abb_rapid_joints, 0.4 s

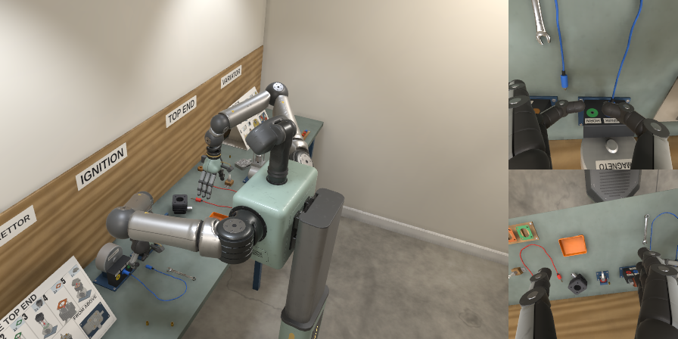R joints 133 45 -124 127 -71 22 77, 429 -225 314, 0 0 -100, 0 100 0, 126, tips 0 -75 145, 23 74 147, 0 74 147, -23 74 147. L joints 89 20 -113 88 -69 -7 72, 556 124 83, 10 9 -99, -7 99 8, 23, tips 0 21 128, 23 -98 133, 0 -19 131, -23 -100 132. Torso joints 808. Base. Camera -356 1058 1362, 36 -77 -54, -89 -46 7
T_ROB_R: MoveAbsJ [133.3,44.9,-124.0,127.2,-71.1,22.5,77.0], vmax, fine, tool0;
T_ROB_R: g_MoveTo 126.1;
T_ROB_R: Set_thumb [0.0,-75.3,145.1];
T_ROB_R: Set_index [23.0,73.6,146.7];
T_ROB_R: Set_middle [0.0,73.6,146.7];
T_ROB_R: Set_ring [-23.0,73.6,146.7];
T_ROB_L: MoveAbsJ [89.1,19.9,-113.3,88.0,-69.0,-7.5,72.4], vmax, fine, tool0;
T_ROB_L: g_MoveTo 22.5;
T_ROB_L: Set_thumb [0.0,21.3,128.3];
T_ROB_L: Set_index [23.0,-97.8,133.5];
T_ROB_L: Set_middle [0.0,-18.9,130.6];
T_ROB_L: Set_ring [-23.0,-99.7,131.8];
Set_torso [808.3];
Set_base [0.0,0.0,0.0];

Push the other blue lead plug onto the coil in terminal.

T_ROB_R: MoveAbsJ [133.1,44.9,-124.0,127.3,-71.0,22.2,77.1], vmax, fine, tool0;
T_ROB_L: MoveAbsJ [85.1,15.4,-112.1,84.5,-64.9,-9.4,74.1], vmax, fine, tool0;
T_ROB_L: g_MoveTo 29.2;
T_ROB_L: Set_thumb [0.0,24.6,129.0];
T_ROB_L: Set_index [23.0,-103.1,128.8];
T_ROB_L: Set_middle [0.0,-22.7,130.8];
T_ROB_L: Set_ring [-23.0,-102.8,128.7];
Set_torso [809.7];
Set_base [0.2,0.0,0.0];
